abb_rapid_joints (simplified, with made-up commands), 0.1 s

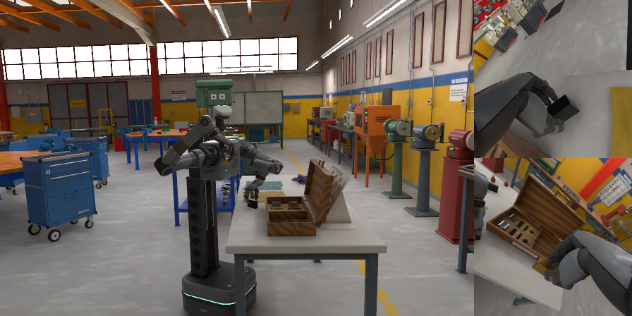R joints -40 76 86 129 114 -94 5, 330 -416 1156, 1 0 -100, 94 34 0, 8, tips 17 33 123, 24 58 125, 6 58 124, -14 43 56. L joints 50 34 -63 128 76 -71 -23, 319 -97 845, 1 2 -100, 43 90 2, 40, tips 17 -19 123, 26 -75 125, 6 -75 125, -13 -40 67. Torso joints 581. Base. Camera 1220 -2008 1429, -46 88 -15, 89 46 -3
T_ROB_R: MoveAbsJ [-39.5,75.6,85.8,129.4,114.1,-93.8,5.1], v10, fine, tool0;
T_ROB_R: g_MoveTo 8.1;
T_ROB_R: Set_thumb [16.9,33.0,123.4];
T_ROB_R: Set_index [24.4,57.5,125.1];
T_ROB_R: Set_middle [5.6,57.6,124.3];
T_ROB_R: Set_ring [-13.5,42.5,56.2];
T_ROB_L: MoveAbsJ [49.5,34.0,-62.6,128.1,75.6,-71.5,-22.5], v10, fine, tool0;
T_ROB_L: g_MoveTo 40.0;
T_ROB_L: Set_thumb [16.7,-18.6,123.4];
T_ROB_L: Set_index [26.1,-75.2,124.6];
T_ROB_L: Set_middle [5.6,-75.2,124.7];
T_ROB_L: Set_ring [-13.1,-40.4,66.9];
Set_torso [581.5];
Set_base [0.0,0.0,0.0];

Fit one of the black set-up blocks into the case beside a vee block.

T_ROB_R: MoveAbsJ [-39.5,75.7,85.9,129.3,114.2,-93.9,5.2], v10, fine, tool0;
T_ROB_R: g_MoveTo 0.0;
T_ROB_R: Set_thumb [20.0,57.1,114.3];
T_ROB_R: Set_index [23.5,42.7,119.1];
T_ROB_R: Set_middle [5.6,46.3,118.4];
T_ROB_R: Set_ring [-13.4,42.6,56.1];
T_ROB_L: g_MoveTo 33.6;
T_ROB_L: Set_thumb [16.7,-24.6,123.4];
T_ROB_L: Set_index [26.1,-70.2,124.6];
T_ROB_L: Set_middle [5.6,-70.2,124.7];
T_ROB_L: Set_ring [-13.1,-40.4,67.2];
Set_base [0.1,0.0,0.0];
